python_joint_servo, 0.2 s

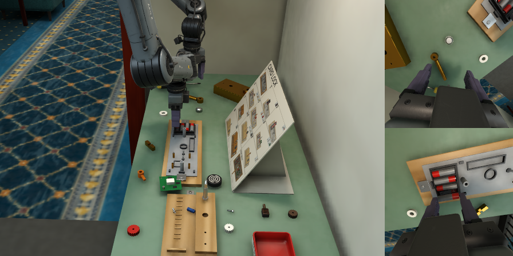R joints 12 12 -79 82 -40 -68 117, 161 28 65, 0 0 -100, 0 -100 0, 49. L joints -10 46 -38 110 -57 -57 44, 210 246 132, 0 0 -100, -87 -50 0, 77. Torso joints 742. Base. Camera 230 -1237 849, -1 84 -54, 100 2 2
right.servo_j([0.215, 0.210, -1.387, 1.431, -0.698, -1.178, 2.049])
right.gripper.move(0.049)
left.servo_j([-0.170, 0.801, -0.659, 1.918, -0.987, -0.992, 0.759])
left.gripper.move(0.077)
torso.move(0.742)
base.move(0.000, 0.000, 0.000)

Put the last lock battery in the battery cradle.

right.servo_j([0.221, 0.206, -1.401, 1.413, -0.680, -1.163, 2.041])
right.gripper.move(0.040)
